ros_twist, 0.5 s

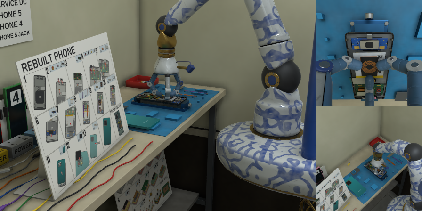R 457 -54 30, 0 0 -100, 50 87 0, 30, tips 0 -23 132, 20 12 132, -19 11 132. Base. Camera -145 1287 477, 41 -86 -31, -90 -43 0

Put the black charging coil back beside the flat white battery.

twist: {linear: {x: 0.000, y: 0.000, z: 0.000}, angular: {x: 0.00, y: 0.00, z: 0.00}}
gripper: {position: 0.033}
thumb: {thumb_x: 0.000, thumb_y: -0.008, thumb_z: 0.002}
index: {index_x: 0.005, index_y: 0.003, index_z: 0.001}
middle: {middle_x: -0.004, middle_y: 0.002, middle_z: 0.001}
cmd_vel: {linear: {x: 0.000, y: 0.000}, angular: {z: 0.000}}
